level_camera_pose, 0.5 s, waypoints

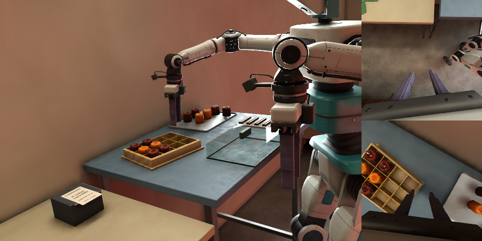R -64 419 1450, -7 100 2, 30 1 95, 49. L 199 339 669, 0 100 0, 47 0 88, 50. Base. Camera 508, -3 28 96, 99 10 0
R484605613493600502530501595049 L550585417500600500547500588050 B500500500

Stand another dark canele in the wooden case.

R493605659494600504549500587049
